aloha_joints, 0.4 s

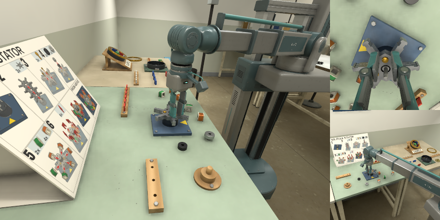R joints 65 92 135 146 0 -92 86, 367 -665 921, 0 1 -100, 50 -87 -1, 20. Torso joints 636. Camera 885 -799 1204, -87 16 -47, 14 99 7
[1.127, 1.600, 0.135, 0.146, 0.005, -1.614, 1.494, 0.21, 0.636]

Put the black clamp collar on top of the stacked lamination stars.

[1.090, 1.631, 0.142, 0.152, 0.005, -1.644, 1.532, 0.45, 0.636]
